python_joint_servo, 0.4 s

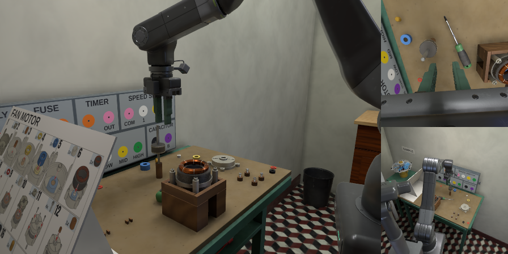R joints -2 43 67 0 70 -72, 640 -48 216, -1 0 -100, -96 28 1, 28. Torso joints 503. Base. Camera 243 608 381, 41 -88 -24, -91 -42 -1
arm.servo_j([-0.029, 0.752, 1.171, 0.001, 1.222, -1.256])
arm.gripper.move(0.028)
torso.move(0.503)
base.move(0.000, 0.000, 0.000)

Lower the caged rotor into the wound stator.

arm.servo_j([0.014, 0.823, 1.035, -0.001, 1.283, -1.298])
